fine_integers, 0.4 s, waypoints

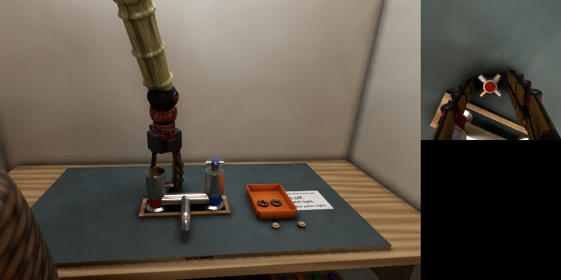R 684 -62 36, 1 0 -100, 70 -71 1, 60. Base. Camera -3 -287 448, 93 12 -34, 14 -99 3
68433,-6172,3640,29042,11871,91,5988,0,0,0

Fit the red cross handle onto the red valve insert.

68482,-6114,3600,29072,11879,49,1417,-7,-1,-2
